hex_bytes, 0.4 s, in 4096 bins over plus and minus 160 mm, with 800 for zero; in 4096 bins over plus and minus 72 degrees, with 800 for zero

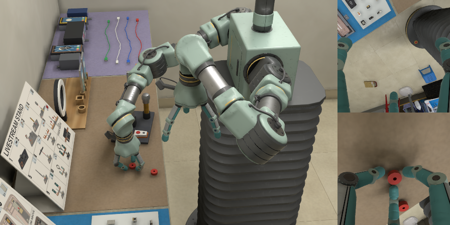R -148 1139 1248, 9 99 14, 91 -14 39, 36, tips 0 -26 146, 22 13 146, -22 13 146. L 51 771 1002, 0 100 0, -8 0 100, 142, tips 0 82 147, 71 -41 147, -71 -41 147. Base. Camera 1959, -1 59 81, 100 1 0

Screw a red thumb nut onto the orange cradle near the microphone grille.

800800800800800800CDE80083D8027CC7E580183C7DD801800800800800800800000800800800800800800800800800800800800
